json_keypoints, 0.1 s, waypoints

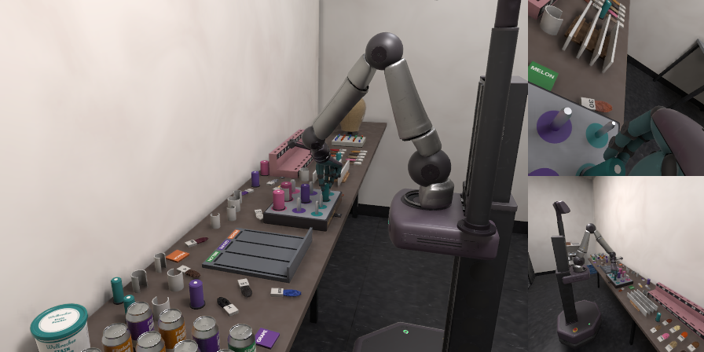R 396 -182 97, -1 -1 -100, -27 -96 1, 19, tips 15 28 124, 23 62 125, 6 62 125, -10 43 56, -22 42 51. Base. Camera 104 1250 642, 33 -89 -33, -94 -34 -3
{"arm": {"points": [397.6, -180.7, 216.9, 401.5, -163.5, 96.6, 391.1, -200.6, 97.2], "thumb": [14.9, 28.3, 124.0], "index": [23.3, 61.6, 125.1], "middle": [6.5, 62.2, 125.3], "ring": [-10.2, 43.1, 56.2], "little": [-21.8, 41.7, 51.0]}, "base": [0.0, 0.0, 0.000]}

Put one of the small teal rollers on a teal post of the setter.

{"arm": {"points": [397.6, -182.5, 216.9, 399.4, -170.9, 96.9, 393.2, -193.2, 96.9], "thumb": [15.1, 31.3, 124.0], "index": [23.2, 60.2, 124.8], "middle": [6.6, 60.7, 124.7], "ring": [-10.6, 42.6, 55.7], "little": [-21.4, 41.6, 51.0]}, "base": [0.3, -0.3, 0.000]}
